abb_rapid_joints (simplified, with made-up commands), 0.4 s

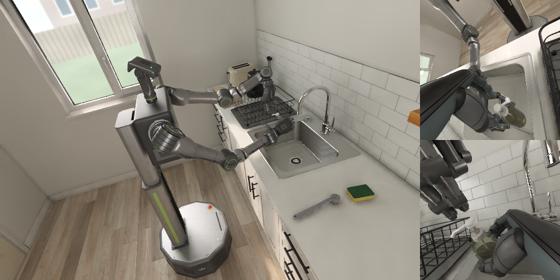R joints 41 -9 57 54 -21 -7, 856 97 974, 37 80 -48, 88 -14 45, 54, tips 18 14 148, 25 85 149, 5 85 149, -15 78 145, -33 81 130. L joints 67 12 53 51 -113 -122, 799 120 1088, 42 -15 -89, 74 63 24, 43, tips 18 -25 148, 28 -86 150, 8 -86 149, -12 -48 79, -26 -46 71. Torso joints 807. Camera 215 -1166 1880, 7 82 -57, 96 -21 -19
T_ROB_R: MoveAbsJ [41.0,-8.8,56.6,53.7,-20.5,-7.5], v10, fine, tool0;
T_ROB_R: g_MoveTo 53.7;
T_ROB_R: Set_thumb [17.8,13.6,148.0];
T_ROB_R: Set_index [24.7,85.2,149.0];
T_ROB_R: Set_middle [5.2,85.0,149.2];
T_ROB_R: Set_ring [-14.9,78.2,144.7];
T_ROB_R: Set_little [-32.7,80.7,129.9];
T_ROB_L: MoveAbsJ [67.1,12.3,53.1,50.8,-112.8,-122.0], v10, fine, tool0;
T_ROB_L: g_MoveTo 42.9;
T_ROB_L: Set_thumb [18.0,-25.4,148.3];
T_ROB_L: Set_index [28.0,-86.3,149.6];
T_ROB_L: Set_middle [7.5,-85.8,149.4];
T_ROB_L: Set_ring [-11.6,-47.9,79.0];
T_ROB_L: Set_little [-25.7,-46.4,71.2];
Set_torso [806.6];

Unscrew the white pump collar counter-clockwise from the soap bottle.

T_ROB_R: MoveAbsJ [40.2,-10.9,61.6,30.4,-22.4,8.6], v300, fine, tool0;
T_ROB_R: g_MoveTo 38.8;
T_ROB_R: Set_thumb [20.7,48.8,141.9];
T_ROB_R: Set_index [24.1,65.4,144.1];
T_ROB_R: Set_middle [5.3,72.3,144.5];
T_ROB_R: Set_ring [-14.6,75.7,144.1];
T_ROB_R: Set_little [-32.6,81.0,129.9];
T_ROB_L: MoveAbsJ [67.8,11.5,46.7,48.9,-108.6,-126.3], v80, fine, tool0;
T_ROB_L: g_MoveTo 43.1;
T_ROB_L: Set_thumb [18.1,-25.4,148.3];
T_ROB_L: Set_index [28.0,-86.4,149.6];
T_ROB_L: Set_middle [7.5,-86.2,149.9];
T_ROB_L: Set_ring [-11.6,-48.0,79.1];
T_ROB_L: Set_little [-25.5,-46.4,71.3];
